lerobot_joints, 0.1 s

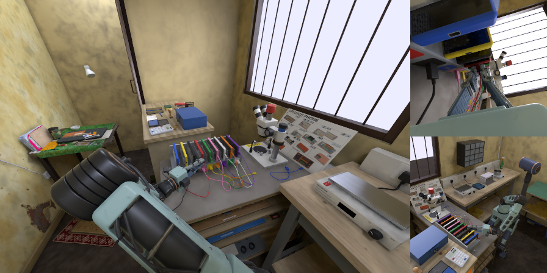R joints -52 51 -32 115 -83 67 70, 564 -51 914, 53 -85 0, 1 0 100, 11. Torso joints 227. Base. Camera 5 107 1391, 83 -27 -48, -31 -95 0
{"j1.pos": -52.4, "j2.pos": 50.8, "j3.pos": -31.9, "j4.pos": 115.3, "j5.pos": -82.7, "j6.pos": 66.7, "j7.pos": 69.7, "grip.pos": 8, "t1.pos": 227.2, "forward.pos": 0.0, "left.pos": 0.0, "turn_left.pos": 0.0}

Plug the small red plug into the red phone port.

{"j1.pos": -51.7, "j2.pos": 51.3, "j3.pos": -32.1, "j4.pos": 114.1, "j5.pos": -84.0, "j6.pos": 65.8, "j7.pos": 69.6, "grip.pos": 4, "t1.pos": 227.2, "forward.pos": -0.1, "left.pos": 0.0, "turn_left.pos": 0.0}
